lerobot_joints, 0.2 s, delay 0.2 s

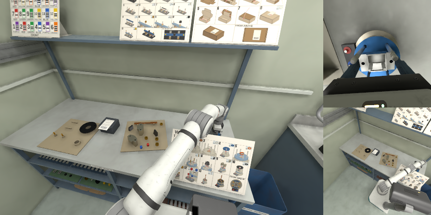R joints 118 66 50 0 64 62, -286 -644 74, 0 0 -100, 1 -100 0, 92. Torso joints 593. Base. Head -77 36. Camera -58 64 780, 18 -79 -59, -98 -22 0
{"j1.pos": 118.2, "j2.pos": 66.5, "j3.pos": 49.8, "j4.pos": -0.1, "j5.pos": 63.7, "j6.pos": 61.5, "grip.pos": 84, "t1.pos": 592.5, "forward.pos": 0.0, "left.pos": 0.0, "turn_left.pos": 0.0, "pan.pos": -77.3, "tilt.pos": 35.8}

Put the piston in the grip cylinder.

{"j1.pos": 118.2, "j2.pos": 66.6, "j3.pos": 49.7, "j4.pos": -0.1, "j5.pos": 63.9, "j6.pos": 61.5, "grip.pos": 93, "t1.pos": 592.5, "forward.pos": -0.2, "left.pos": 0.0, "turn_left.pos": 0.0, "pan.pos": -77.3, "tilt.pos": 35.8}
